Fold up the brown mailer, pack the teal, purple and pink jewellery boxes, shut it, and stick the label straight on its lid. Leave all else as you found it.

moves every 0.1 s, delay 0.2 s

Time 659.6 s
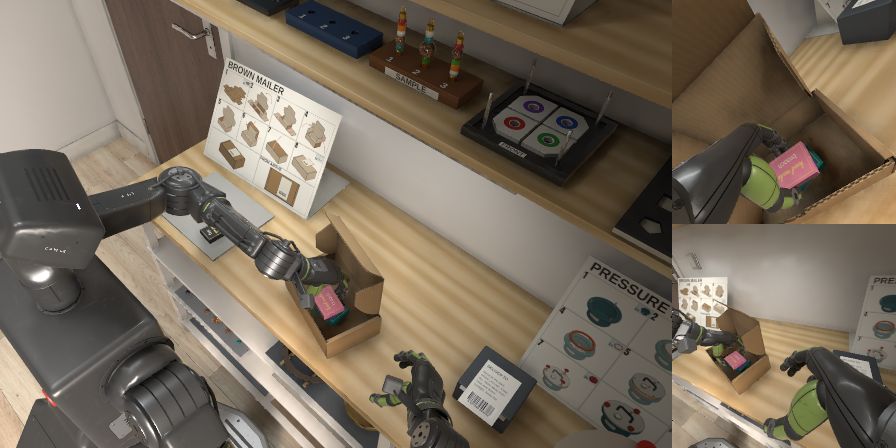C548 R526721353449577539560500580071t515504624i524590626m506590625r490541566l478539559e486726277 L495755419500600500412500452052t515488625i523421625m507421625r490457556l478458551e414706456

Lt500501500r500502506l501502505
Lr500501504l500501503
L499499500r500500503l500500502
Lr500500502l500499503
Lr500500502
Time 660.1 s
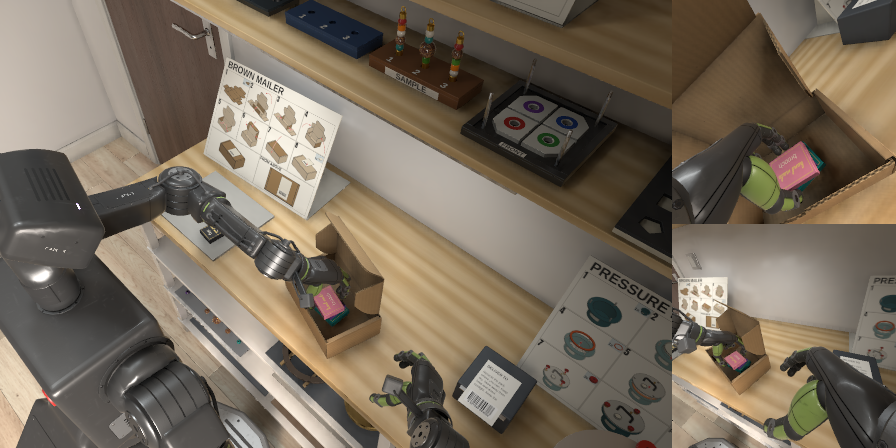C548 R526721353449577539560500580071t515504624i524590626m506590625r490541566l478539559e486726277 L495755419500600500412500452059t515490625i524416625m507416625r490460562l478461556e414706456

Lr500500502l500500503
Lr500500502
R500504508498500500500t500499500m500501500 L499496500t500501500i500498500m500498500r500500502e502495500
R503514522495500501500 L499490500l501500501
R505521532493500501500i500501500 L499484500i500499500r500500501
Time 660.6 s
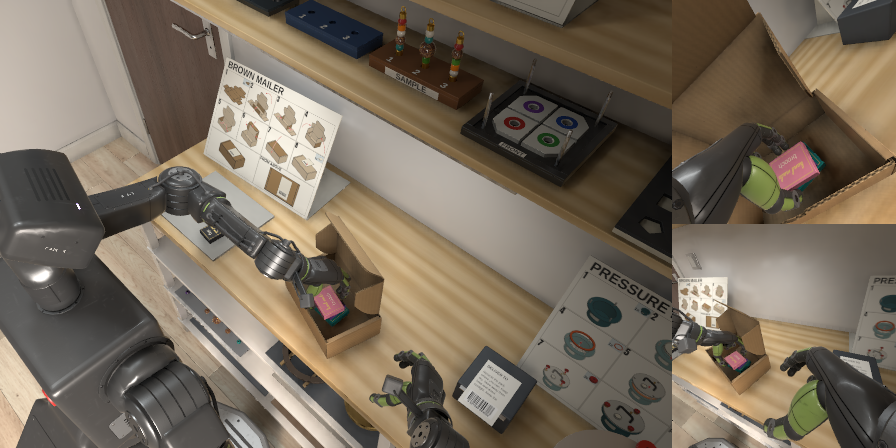C548 R526723356448577537560502580072t514503624i524590626m506590625r490541566l478539559e487725277 L495754419500600500412500452060t515491625i524415625m507415625r490460565l478461559e414705457

R505524535492500500500m500501500 L499480500t500501500
R505524535492500500500t501498500i500502500m500502500 L496476500
R505524535492500500500 L490474499
R504524536493501500500m500501500 L482473494501502499500
R502524536495501500500 L472472486504506499500e497484507
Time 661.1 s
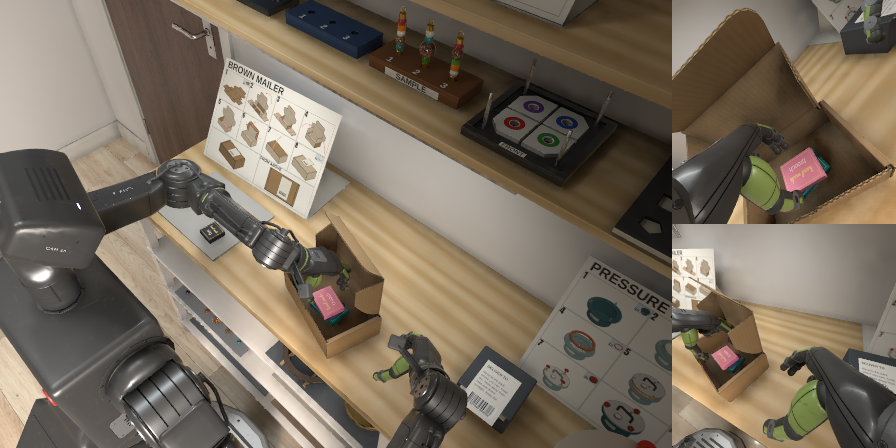C548 R529735372447581526559514580075t515502624i524592626m506592625r490541566l478539559e498718284 L494744419500600500412500452062t515491625i524415625m507415625r490460566l479461560e414700458

R500524535 L468471481506508498500e498481506
R499524535 L468469479507510497500e500482503
R499518528 L476465481507510497500t500498500i500502500m500502500e502479502
R499508513500500499500 L488459487506509498500t500491500i500505500m500504500r500500498l500500498e505473499
R499501503 L497453490506509498500t500496500i500502500m500502500r499500500l500500499
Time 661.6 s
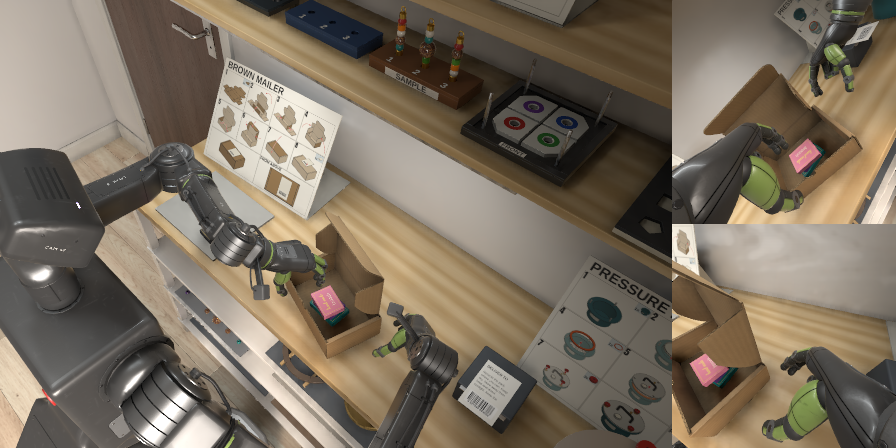C548 R530749391446581522559518578076t515501624i524592626m506592625r490541566l478539559e502725299 L479726410507599511406510468060t515491625i524416625m507415625r490460566l479461560e413691461

L500451491506510497500t501487499i500507500m499507499r500500498l500500498
L504455493505509497500t500503500i500499500m500501500r500500501l500500501
L511460497504507497500i500499500m500499500
L522468501503505498500
L534477505
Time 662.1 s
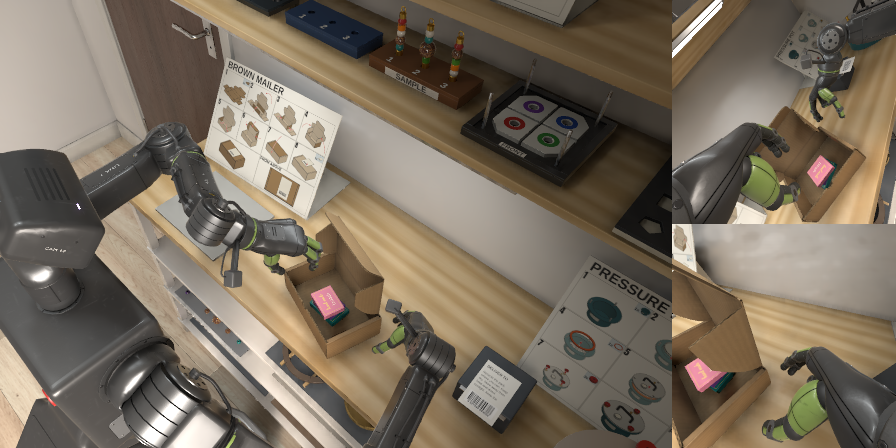C548 R530749391447582522559518578076t515501624i524592626m506592625r490541566l478539559e502726300 L482703406513597519403517483052t515486625i524419625m506419625r490460565l479461559e415676459

L541483509
L542487512e510485486
L542490515e506473486
L541494520e504472486
L532496518e503479488
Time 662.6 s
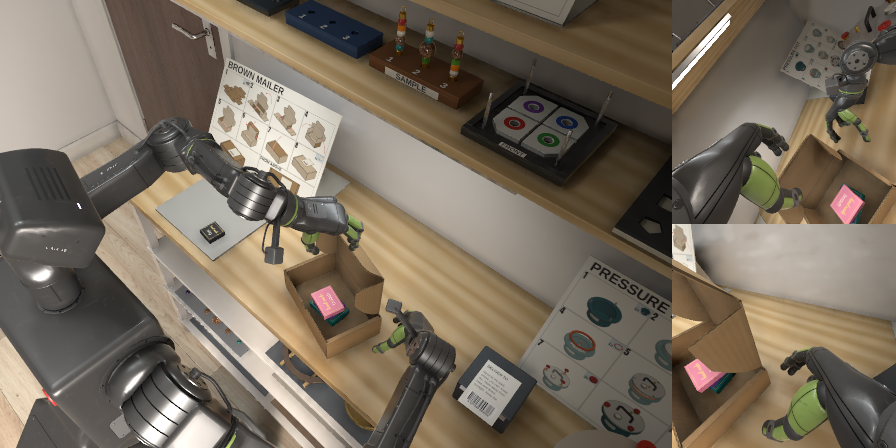C548 R530749391447582522559518578076t515501624i524592626m506592625r490541566l478539559e502726300 L506694413513597520402516485056t515489625i524418625m506418625r490460566l479461560e420667452

L514498509
L502499503
hold
hold
hold
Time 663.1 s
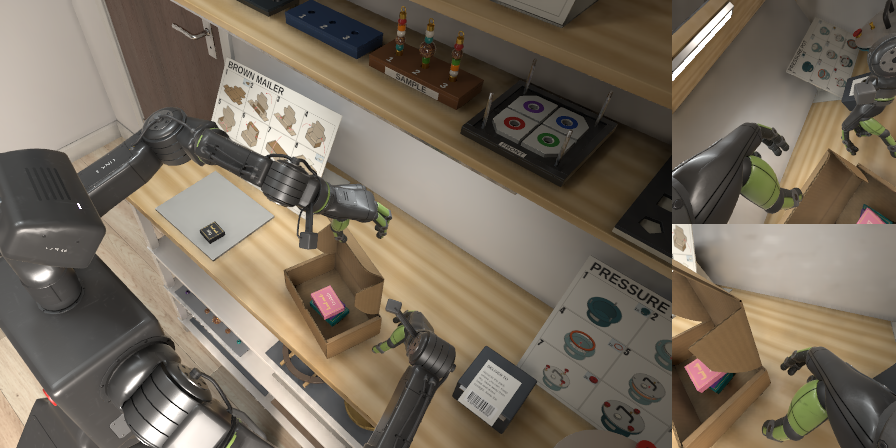C548 R530749391447582522560518578076t515501624i524592626m506592625r490541566l478539559e502726300 L513694417514597520403517485056t515489625i524418625m506418625r490460566l479461560e421662449

R492503510 L506508503500500499500e503501497
R485508520 L513516507500500498500e506507496
R482509521 L516519510500500498500e507512496
R483506515 L513518508500500498500e506512497
R484502506 L501514501501500498500
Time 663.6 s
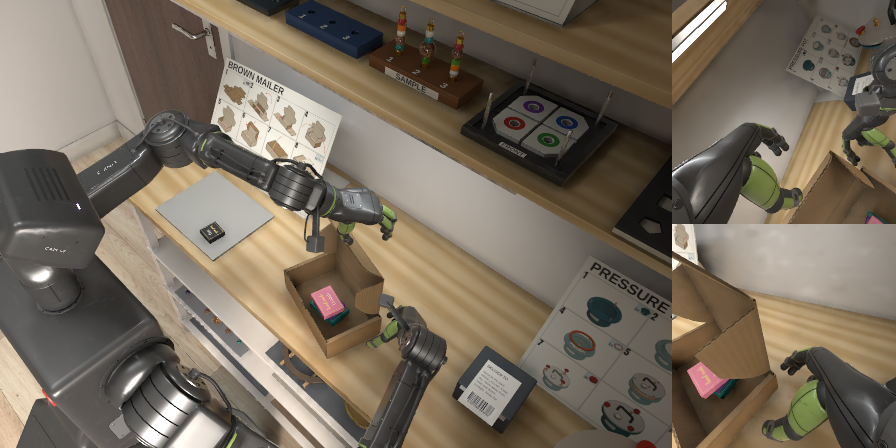C548 R526752397447582522559518578076t515501624i524592626m506592625r490541566l478539559e502729303 L518700419516597520403519485056t515489625i524418625m506418625r490460566l479461560e422664449

R485500498 L489509494501500498500
R490499496 L481505490500500497500
R496498498 L478504490500500496500
L479505491500500496500
L479507491500500496500
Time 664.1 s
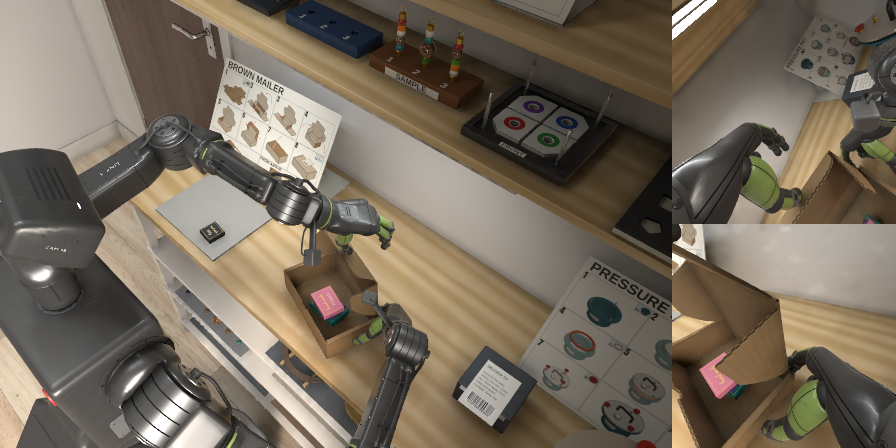C548 R520753398447582522560518578076t515501624i524592626m506592625r490541566l478539559e500729302 L512705416522595521404525486055t515488625i524418625m506418625r490460566l479461560e420667452

L480508490501500496500
L480509490501500497500e496500504
L480511490501500497500t500502499
L482510491500500497500t501503499
L488507495500500498500
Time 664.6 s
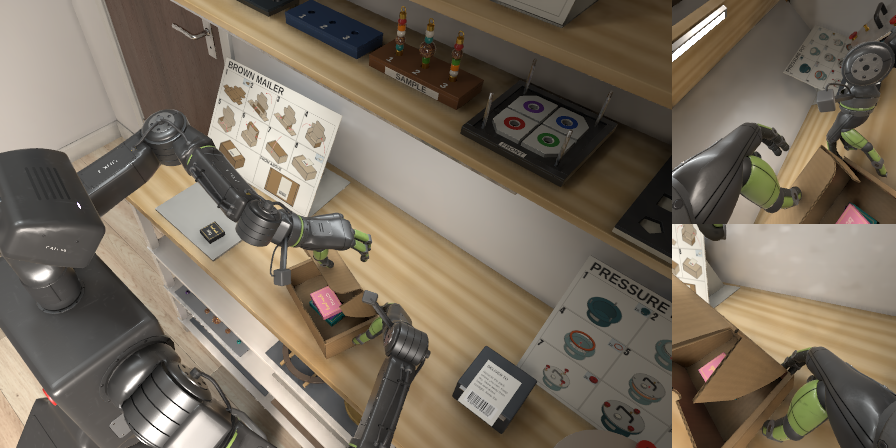C548 R520753398447582522560518578076t515501624i524592626m506592625r490541566l478539559e500730302 L503711411528593522406532486054t514487624i524418625m506418625r490460566l479461560e417668456

hold
Lt501504500
Lt501504501
L498500499
L494505498500500498500
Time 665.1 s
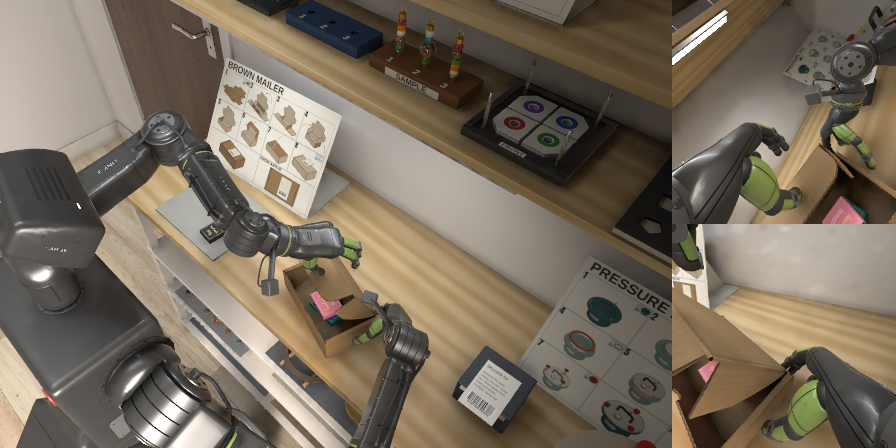C548 R520753398447582522560518578076t515501624i524592626m506592625r490541566l478539559e500730302 L501712410529593522406532486056t515489624i524418625m506418625r490460566l479461560e416669457

L491510497500501497500
L490513497500501496500
L491513497501500497500
L493513498501499498500
L495513498502499498500t500501500
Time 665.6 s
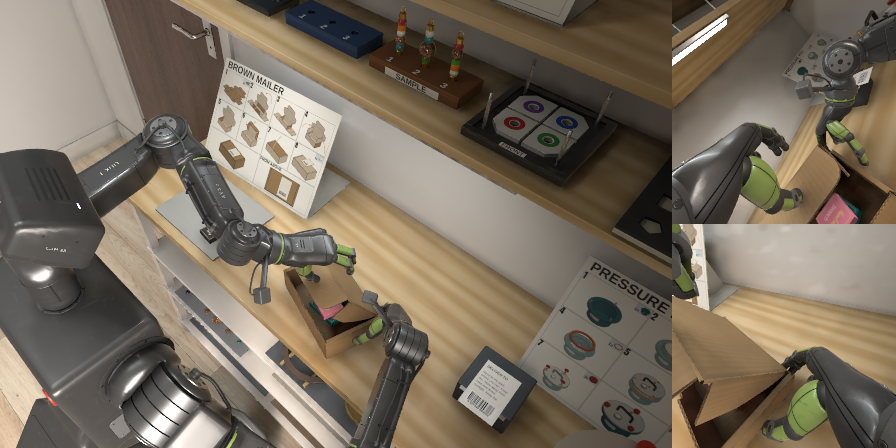C548 R520753398447582522560518578076t515501624i524592626m506592625r490541566l478539559e500730302 L498717409533592523408537487057t516490624i524418625m506418625r490460566l479461560e416673458

L498513500502499498500
L501512501502499497500
L504512503503499497500t499499500
L505510504503499497500t499498500e505505495
Ri500499500 L504506503t499496500
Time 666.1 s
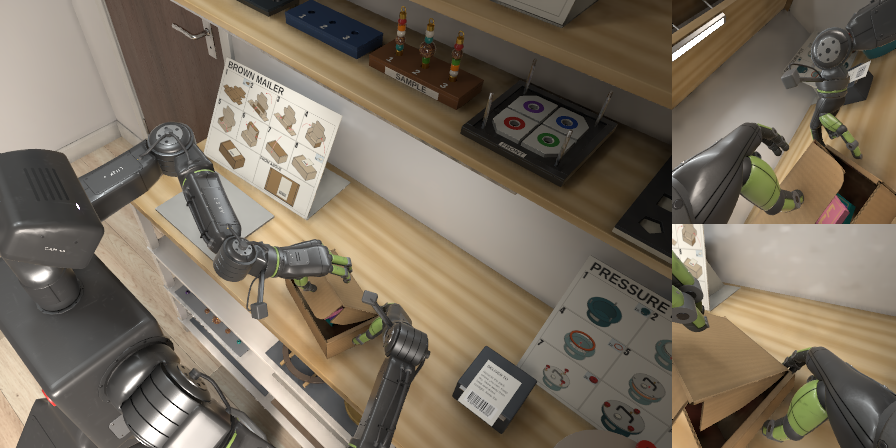C548 R520753398447582522560518578076t515501624i524593626m506592625r490541566l478539559e500730302 L498724409536589526410541487059t516492624i524418625m506418625r490460566l479461560e417678457

Ri500498500 L502502502501500499500
Lt502495500
R498499500500500500500i501497500 L500500501t502494500
Ri501496500 L500501501
R498499500 L501507502502501498500t503494501
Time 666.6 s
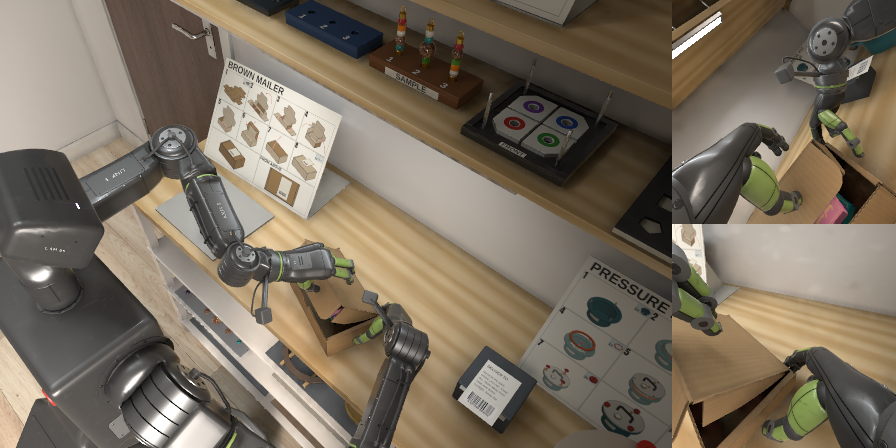C548 R520753398447582522560518578077t515501624i523594625m506592625r490541566l478539559e500730302 L499725409537589528410542487058t513491624i524418625m506418625r490460566l479461560e418678457

R497499499 L502514502503502496500t503494501
Ri501495501 L500517501503501495500
R497499500 L497516500503500494500t503495500
R496499500i501493501 L498511500
L500504501501500498500t504494500
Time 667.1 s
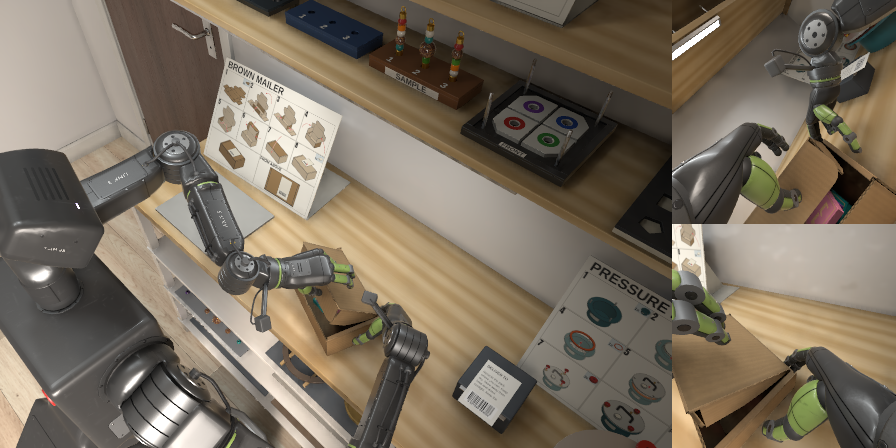C548 R520753398447582523560517578077t515501624i523595625m506592625r490541566l478539559e500730302 L498732409543585532412547491057t513490625i524418625m506418625r490460566l479461560e418683456

Ri501492501 Lt505493500
R496499500i501491501
Ri501490501 Lt505492500
hold
Ri501489501 L501502501t505491500
L500509501501501499500e501502499
Ri501488501 L498517501502502499500
Ri501487501 L498520501501501500500t505490500
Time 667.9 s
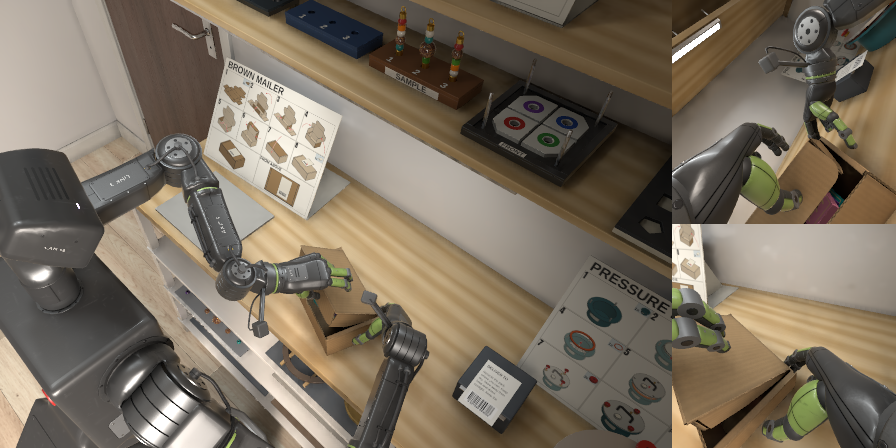C548 R520753398447582523561517577078t515501624i523595625m506592625r490541566l478539559e500730301 L498734409542585532412547492058t514490624i524418625m506418625r490460566l479461560e419684456

L499520500500500502500
Ri502487501 L501512500t504489500
Ri502486501
Lt504488499
hold
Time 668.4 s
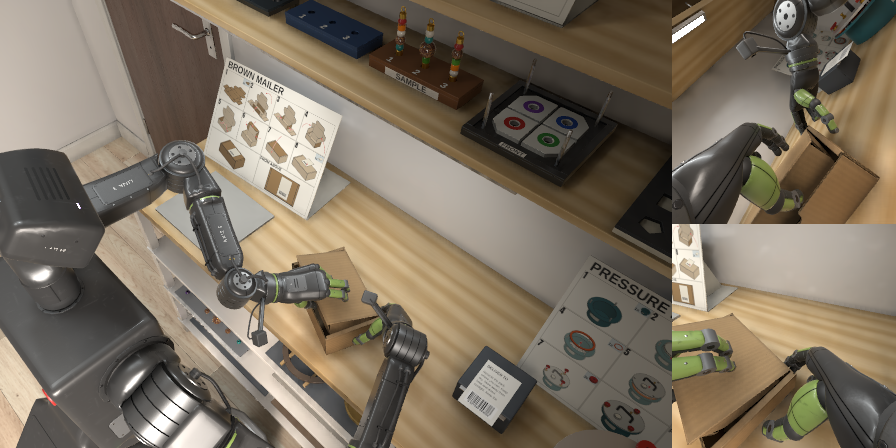C548 R521753398447582523561517577077t515501624i523594625m506592625r490541566l478539559e500729301 L497742409540586533411545493058t516491625i524418625m506418625r490460566l479461560e419688456

Ri502487501 L502498501500500499500t503487499
L502499502498502503500t503486499
L504500502495504508500
L504501503494504511500t503486499e497487504
Ri502488501 L504501503493505512500t503488500i500497500m500498500
